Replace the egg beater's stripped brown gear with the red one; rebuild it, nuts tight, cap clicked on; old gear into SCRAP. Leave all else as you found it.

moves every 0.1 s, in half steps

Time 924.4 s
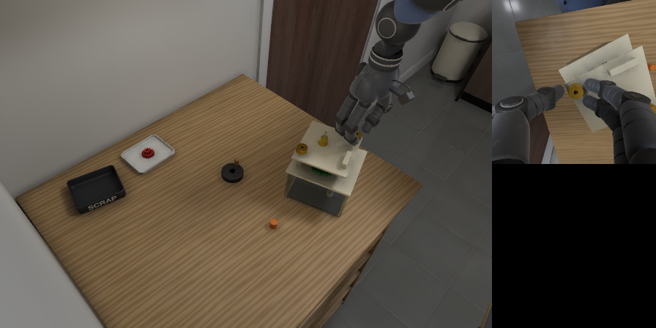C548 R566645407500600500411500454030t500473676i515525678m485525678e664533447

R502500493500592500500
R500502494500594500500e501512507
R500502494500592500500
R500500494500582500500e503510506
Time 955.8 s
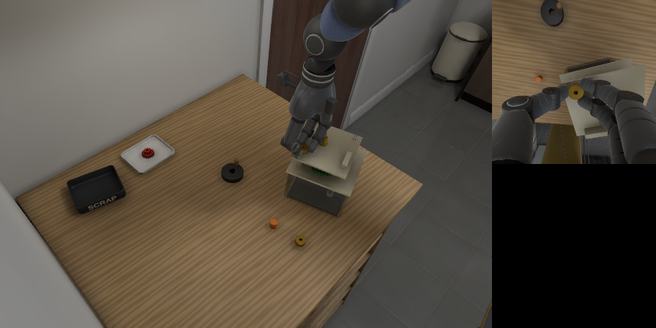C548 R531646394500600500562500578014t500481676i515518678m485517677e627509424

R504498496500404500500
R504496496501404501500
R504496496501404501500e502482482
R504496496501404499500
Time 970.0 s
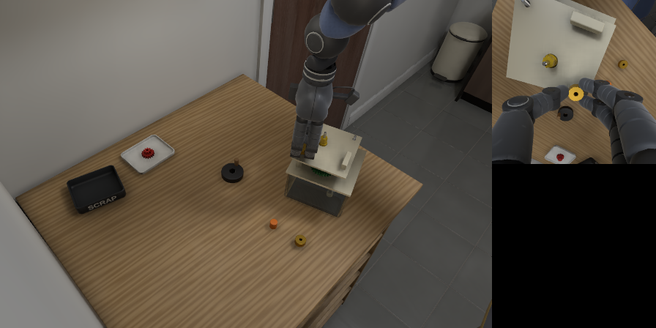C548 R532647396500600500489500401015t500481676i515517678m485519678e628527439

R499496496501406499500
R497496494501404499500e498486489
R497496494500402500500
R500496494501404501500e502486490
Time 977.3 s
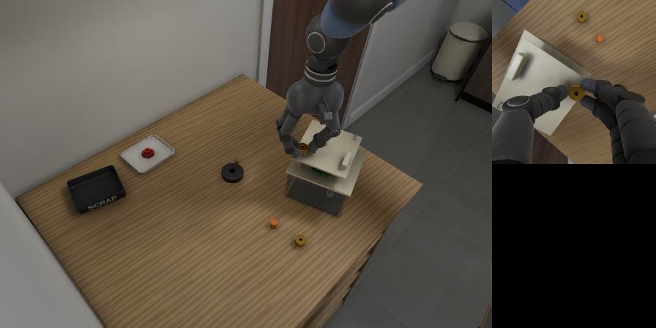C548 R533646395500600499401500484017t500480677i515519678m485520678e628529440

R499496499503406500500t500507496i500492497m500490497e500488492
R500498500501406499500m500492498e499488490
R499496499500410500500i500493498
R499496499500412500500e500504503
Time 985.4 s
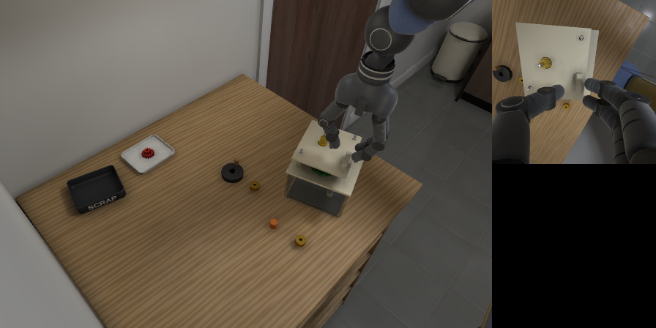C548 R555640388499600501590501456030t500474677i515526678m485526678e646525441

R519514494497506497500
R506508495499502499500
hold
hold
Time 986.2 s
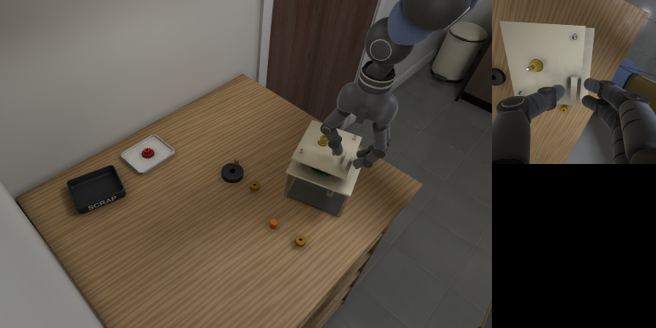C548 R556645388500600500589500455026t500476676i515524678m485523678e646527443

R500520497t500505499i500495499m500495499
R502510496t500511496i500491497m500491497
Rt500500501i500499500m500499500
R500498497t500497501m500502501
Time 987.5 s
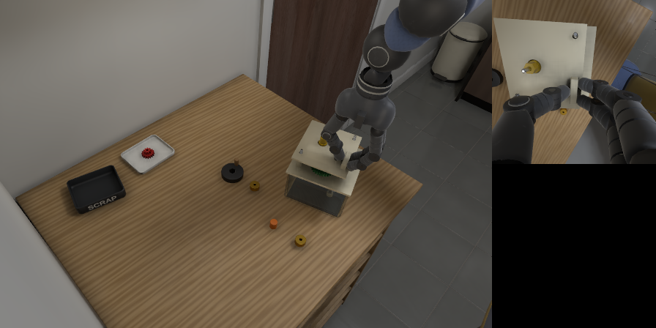C548 R556647388500600500589500455010t500482677i515515678m485515679e645529444

Rt500503499i500497499m500497499
Rt500511495i500491496m500491496
Rt500519491i500486493m500485493
Rt500521489i500484492m500483492
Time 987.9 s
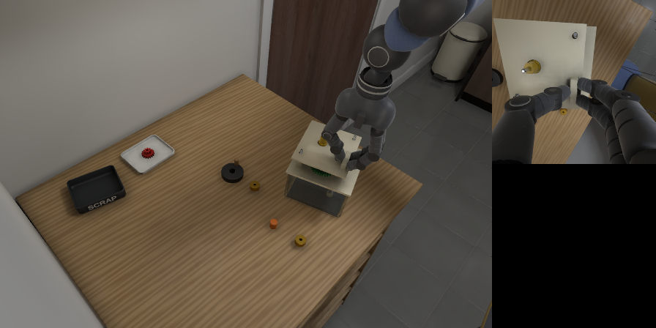C548 R556647388500600500589500455007t500484676i515513678m485513678e645529444

R500492497t500521490i500484493
R502480496i500484493m500483493
R502462496e516482491
R500448497e522474485
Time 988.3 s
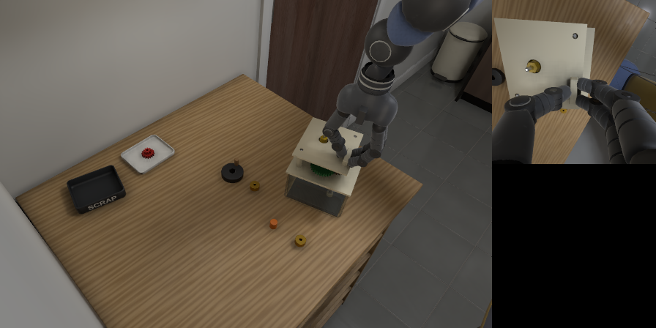C548 R556643388500600500589500455006t500484676i515513678m485513678e646527443

R496446493501498499500
R489458486501494499500
R473474468500484500500
R454488445500472500500
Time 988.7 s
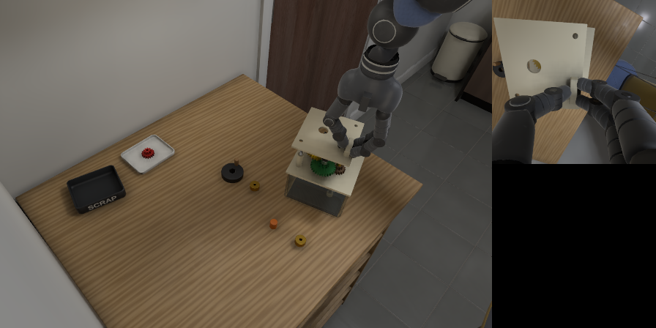C548 R554635385500600500592500461006t500484676i515513678m485513678e645522439

R436498426500460500500e415478465
R426504413500448500500
R425512409501440501500
R428522414501436501500e397496457
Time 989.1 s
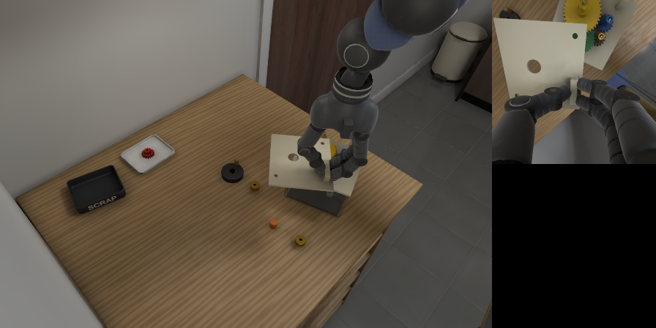C548 R538636367501600501600499497006t500484676i515513678m485513678e622517429

R432532422499436501500e404500456
R437540427499436501500
R444552435500438503500
R449566440500440503500
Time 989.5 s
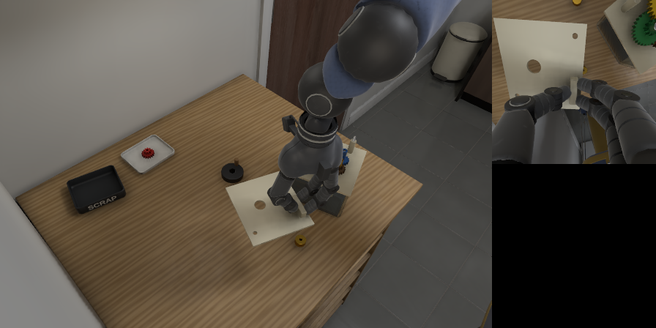C548 R524645352501600501590499543006t500484676i515513678m485513678e601518418

R458578449499442501500e419536475
R467586459499444501500e427540481
R475592471500446503500e434548488
R484600480500450503500e438556495
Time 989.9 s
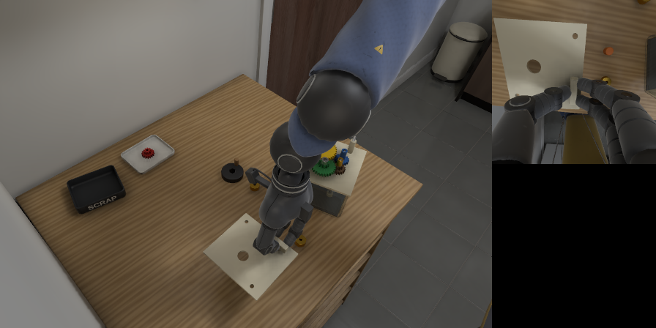C548 R517662343501600501567499574006t500484676i515513678m485513678e583526412

R490592487500460503500e450554500
R496568493499474501500e469542505
R501544499499488501500
R501528499500496503500
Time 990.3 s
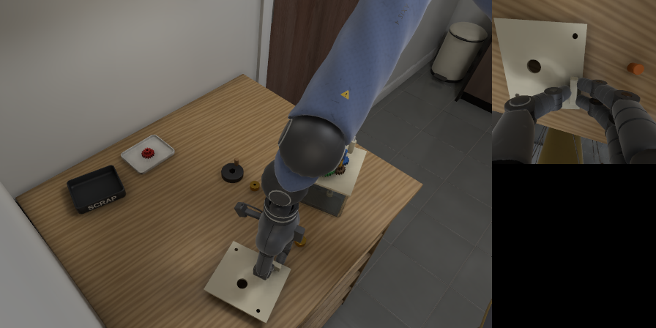C548 R515679341501600500546500589006t500484676i515513678m485513678e574535411

R501516499
hold
hold
hold
R500498497t500511496i500492497m500491497
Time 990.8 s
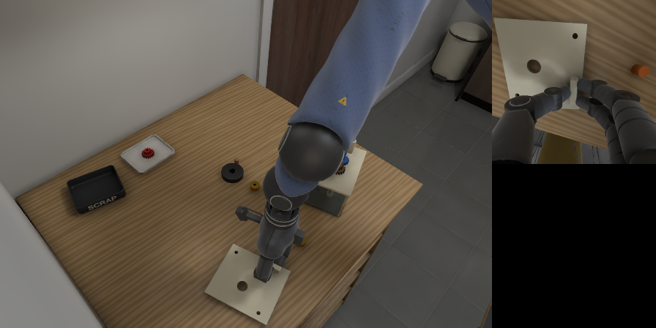C548 R515683341500600500545500589006t500484676i515513678m485513678e573536412

Rt500499500i500499500m500499500
Rt500499500i500501500m500501500
Rt500498500i500503500m500503500
Rt500497499i500504499m500504499
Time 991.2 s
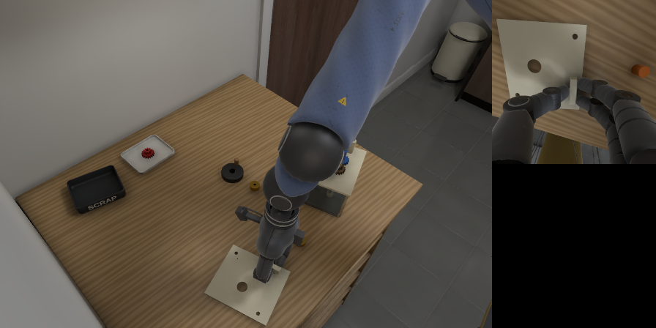C548 R515683341500600500546500589011t500482677i515515678m485515678e573536412

Rt500493500i500509500m500510500
Rt500492500
Rt500496500m500506500
Ri500503500
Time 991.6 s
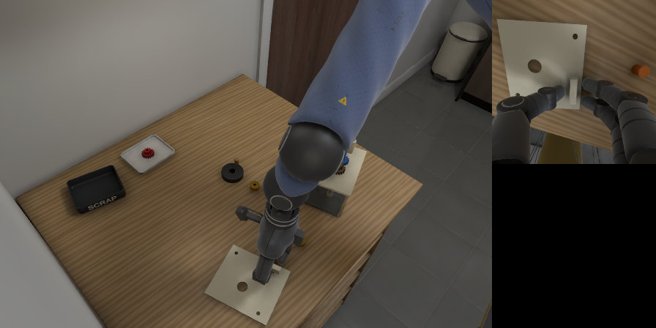C548 R515683341499600500546500589026t500474676i515523678m485523678e573536412

hold
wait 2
R501492499
R501478499
R501456499500510500500
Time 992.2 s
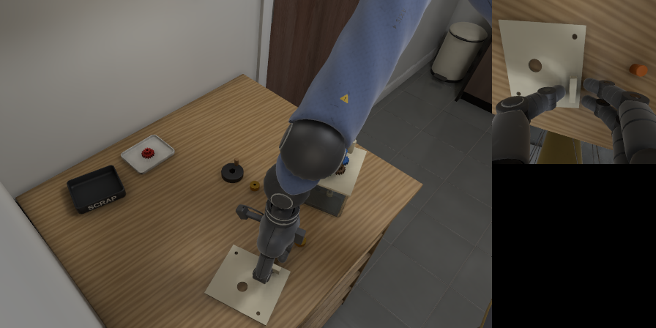C548 R515681341499600500546500589027t500475676i515524678m485524678e574535412

R503434500500526500500
R505416506500544500500e542460507
R508408514500560500500e552458511
R512408524499570499500e557466520
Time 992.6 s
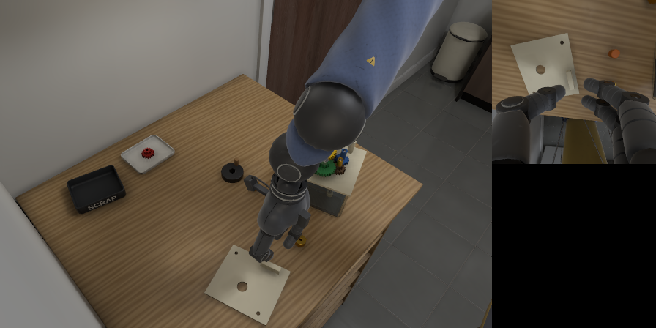C548 R516664343499600500571501570027t500475676i515524678m485524678e584526414

R517416533499574499500e561474527
R523424545500578500500e566480532
R528432556501584499500e570486536
R532440560500586497500e571494540
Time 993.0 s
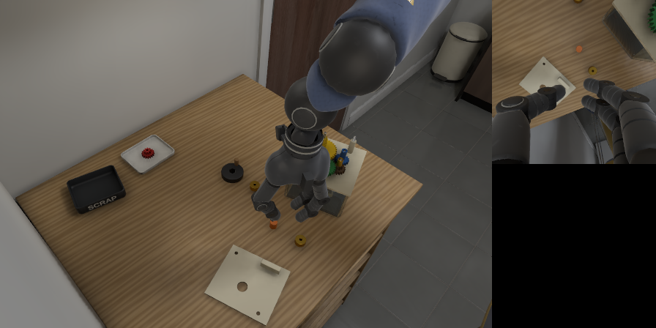C548 R521647354499600500598501518027t500475676i515524678m485524678e599521421

R535450569499590499500t500499500e574500543
R537460575500590500500e575506545
R541468579501590499500e575510545
R541474582500590497500e574514543
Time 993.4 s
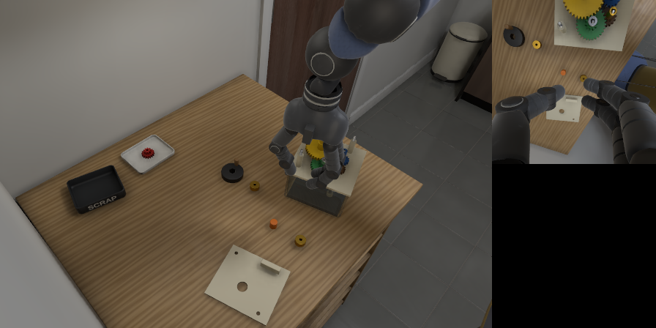C548 R528639368499600500591501459027t500474676i515524678m485524678e617522431

R541480585500590497500e578502531
R545486589501590499500e584490520
R548490592501586499500e584502525
R545496589501574499500e575520533
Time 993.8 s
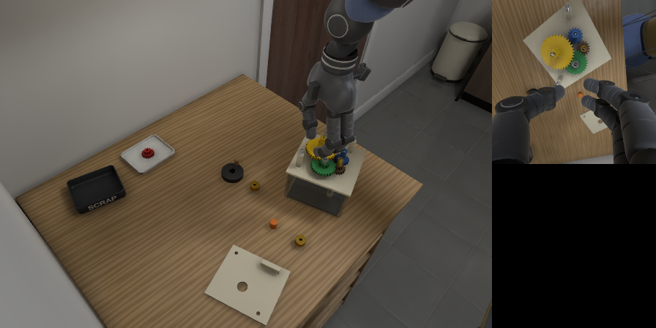C548 R539635391500600499538499407027t500474676i515524678m485524678e636522437

R537502578501558499500e561526530
R527508552501538499500e539522521
R513512523501520499500
R503510506
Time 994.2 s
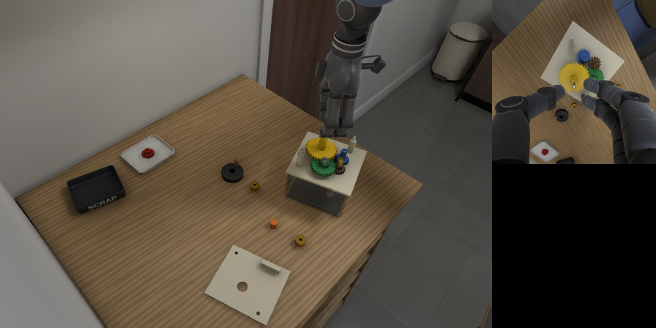C548 R545637404500600499506499400027t500474676i515524678m485524678e645526442

hold
R500498497503500500500
hold
hold
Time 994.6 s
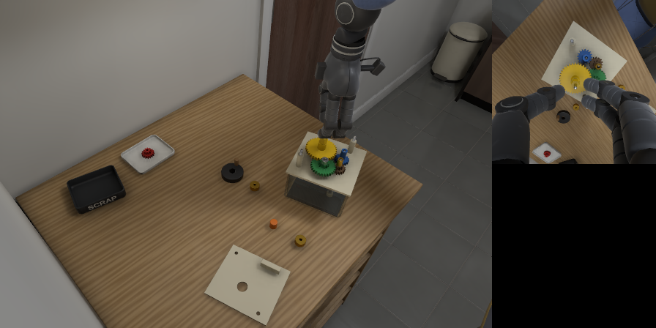C548 R545638404501600500506500400027t500474676i515524678m485524678e645526442

R500512497
R501530499
R501544499
R500550497
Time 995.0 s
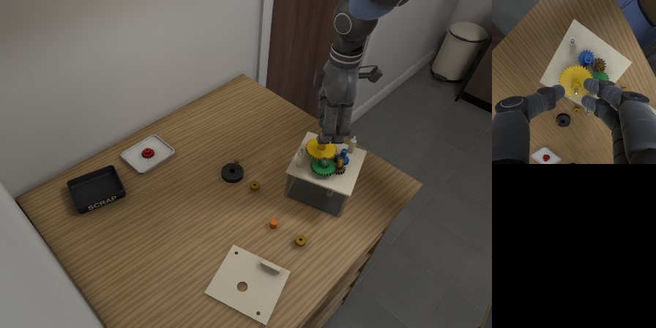C548 R546644404501600500506500400027t500474676i515524678m485524678e643530444

R499540496e491522514
R500524497e497512508
R502510496
hold
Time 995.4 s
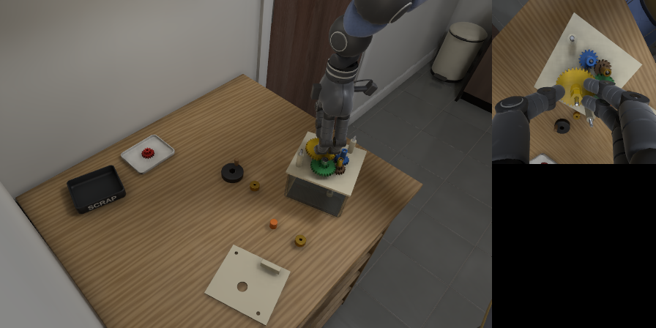C548 R545651404501600500506500400027t500474676i515524678m485524678e641533446

R500498497
hold
Rt500503500i500496500m500497500
Ri500495500m500496500
Rt500504500
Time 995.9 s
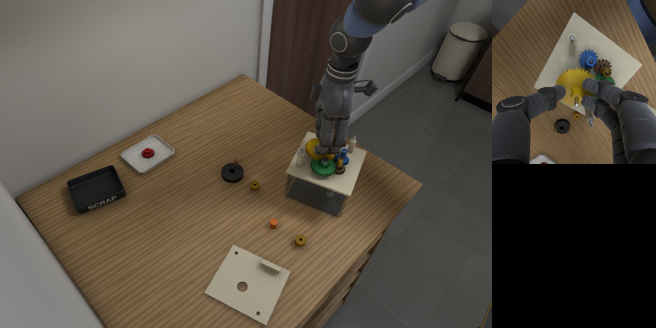C548 R545651404501600500506500400023t500476676i515522678m485522678e641533446

Rt500504500i500495500m500496500
Ri500495500m500496500
Rt500504500i500495500m500496500
Rt500504500i500495500m500496500
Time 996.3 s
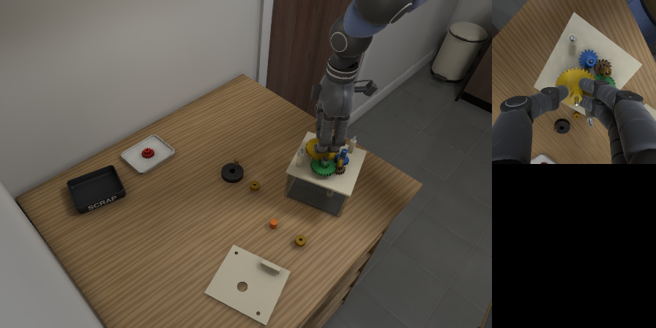C548 R545651404501600500506500400014t500480676i515516678m485517678e641533446

Ri500495500m500496500
Rt500504500i500499500m500496500
Rt500501500i500499499m500499500
Rt500503499i500497499m500498499
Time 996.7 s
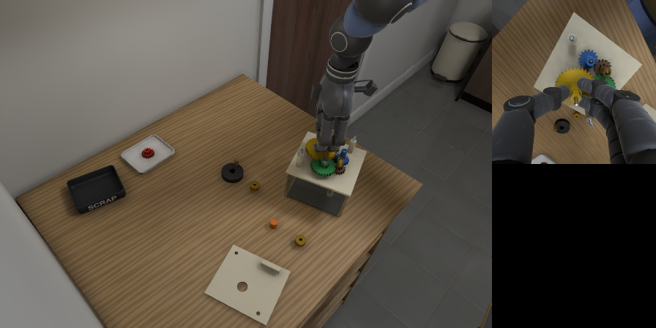C548 R545651404501600500506500400010t500482677i515514679m485515678e641533446

Rt500504498i500496498m500497498
R500496497t500503499m500498499
R500486497t500503499i500496499m500497499
R500474497
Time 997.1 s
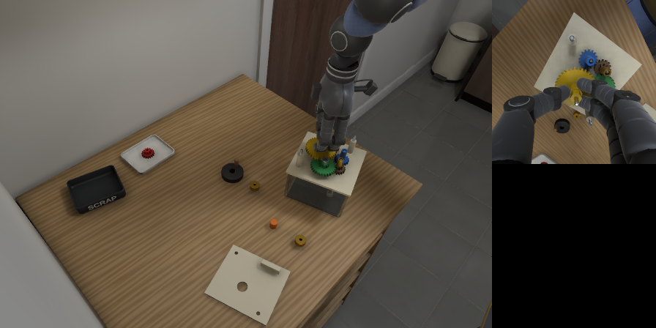C548 R545650404501600500506500400009t500483676i515514678m485515678e641532445

R500456497
R500442497
R500438497e519474485
R499442496t500504499m500496499e515474483
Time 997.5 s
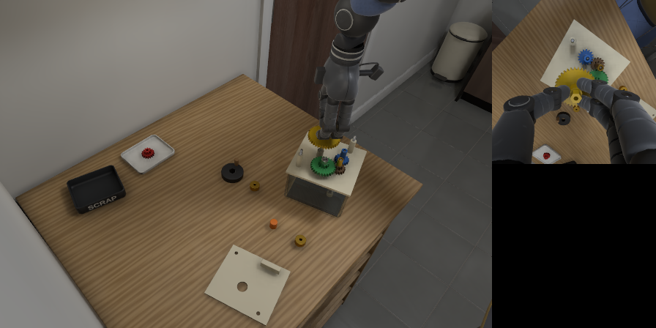C548 R545639404500600500506500400009t500483676i515513678m485515678e645527443

R486458491t500505498i500495498e496482487
R465474486e471488489
R436490478m500496498e438490484
R412498470t500505498m500495498e414492476
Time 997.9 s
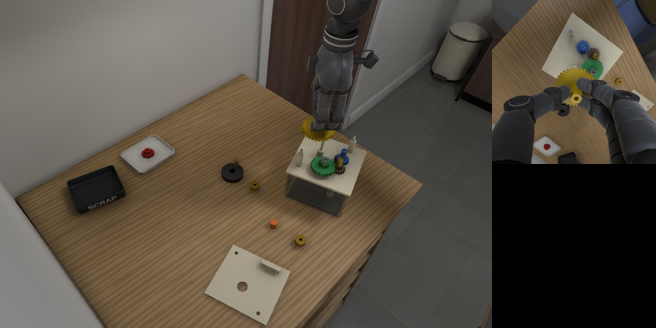C548 R538633402500600500506500400008t500483676i515513678m485515678e638523439

R398504464e402498471
R395510461e399506471
R399518463e403514473
R403528465e405520474
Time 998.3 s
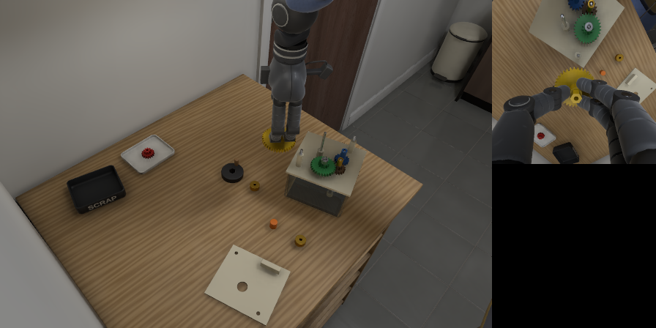C548 R515636395501600500506500400008t500483676i515513678m485515678e615523431

R410540469e410528477
R419550472e417536482
R430562475e424544486
R440572477500502503500e431548491
